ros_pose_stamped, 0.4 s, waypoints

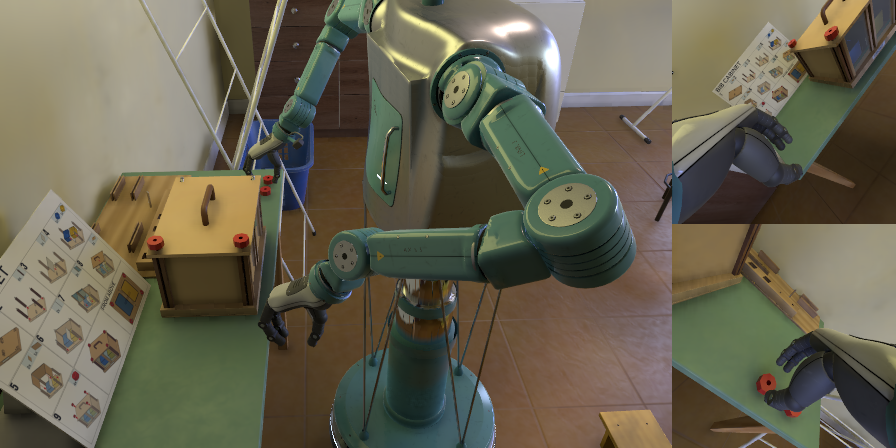R 333 -435 790, 0 0 -100, 98 -21 0, 40, tips 15 19 124, 24 75 125, 7 74 126. L 351 320 934, 0 1 -100, -91 42 1, 34, tips 15 -22 124, 24 -71 125, 6 -71 126. Base. Camera 420 961 1597, -17 -80 -57, -98 21 -1
right_pose: {position: {x: 0.3333, y: -0.4347, z: 0.7901}, orientation: {x: -0.779, y: -0.627, z: 0.000, w: 0.000}}
right_gripper: {position: 0.0403}
right_thumb: {thumb_x: 0.0148, thumb_y: 0.0193, thumb_z: 0.1244}
right_index: {index_x: 0.0242, index_y: 0.0746, index_z: 0.1252}
right_middle: {middle_x: 0.0066, middle_y: 0.0745, middle_z: 0.1257}
left_pose: {position: {x: 0.3514, y: 0.3202, z: 0.9335}, orientation: {x: 0.538, y: -0.843, z: -0.004, w: 0.000}}
left_gripper: {position: 0.0336}
left_thumb: {thumb_x: 0.0152, thumb_y: -0.0224, thumb_z: 0.1241}
left_index: {index_x: 0.0239, index_y: -0.0710, index_z: 0.1253}
left_middle: {middle_x: 0.0062, middle_y: -0.0710, middle_z: 0.1256}
base: {forward: 0.0000, left: 0.0000, turn_left: 0.000}

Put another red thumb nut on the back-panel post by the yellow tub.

right_pose: {position: {x: 0.3337, y: -0.4346, z: 0.7587}, orientation: {x: -0.766, y: -0.643, z: 0.000, w: 0.001}}
right_gripper: {position: 0.0313}
right_thumb: {thumb_x: 0.0148, thumb_y: 0.0243, thumb_z: 0.1244}
right_index: {index_x: 0.0242, index_y: 0.0696, index_z: 0.1252}
right_middle: {middle_x: 0.0066, middle_y: 0.0685, middle_z: 0.1257}
left_pose: {position: {x: 0.3514, y: 0.3201, z: 0.9335}, orientation: {x: 0.538, y: -0.843, z: -0.004, w: 0.000}}
left_gripper: {position: 0.0332}
left_thumb: {thumb_x: 0.0154, thumb_y: -0.0225, thumb_z: 0.1241}
left_index: {index_x: 0.0239, index_y: -0.0703, index_z: 0.1256}
base: {forward: 0.0000, left: -0.0002, turn_left: 0.000}
